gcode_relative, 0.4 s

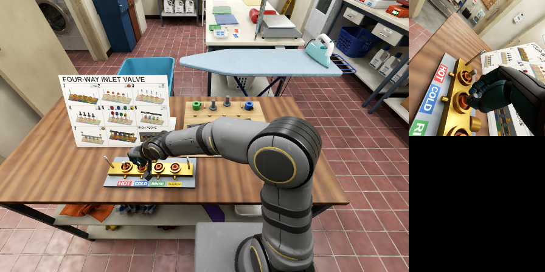R 354 395 934, 9 11 -99, 40 91 13, 5, tips 13 31 104, 19 48 104, 5 48 105. Base. Camera 17 160 1481, 65 0 -76, 1 -100 0

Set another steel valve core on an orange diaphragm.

G91 G1 X-0.5 Y-0.1 Z0.9 A0.0 B0.0 C0.0 S6.3
M100 (thumb) 0.8 -9.7 2.4
M100 (index) 0.6 4.2 1.2
M100 (middle) 0.2 7.0 2.8
